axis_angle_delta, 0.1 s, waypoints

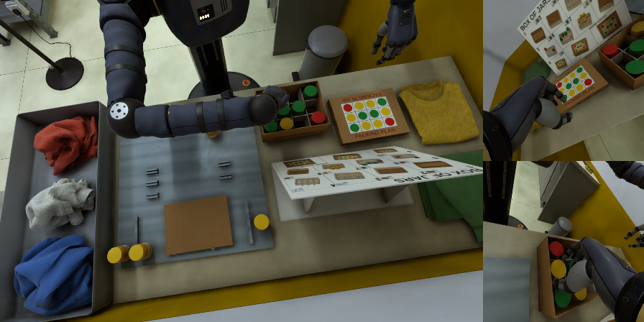R 433 21 80, -2 2 -100, -63 78 3, 29, tips 15 16 124, 15 76 125, 6 45 63, -10 43 56, -22 42 51. L 473 378 152, 0 0 -100, -94 33 0, 13, tips 15 -27 124, 15 -66 125, 7 -44 74, -10 -40 66, -22 -39 59. Base. Camera 729 -193 733, -27 8 -96, 47 88 -6

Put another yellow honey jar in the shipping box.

right position: -0.5 -1.7 2.2; rotation: -0.22 0.26 0.94 0.1; gripper: 4.3; thumb: 0.0 -0.9 0.0; index: 0.0 1.1 0.0; middle: 0.0 -0.1 0.7; ring: 0.0 -0.2 0.4; little: 0.0 -0.2 0.4
left position: 0.0 -0.1 0.0; rotation: -0.95 0.29 0.05 0.4; thumb: 0.0 0.0 0.0; index: -0.1 0.0 0.0; middle: 0.0 0.0 0.0; ring: 0.0 0.0 0.0; little: 0.0 0.0 0.0
base: 0.0 0.0 0.0
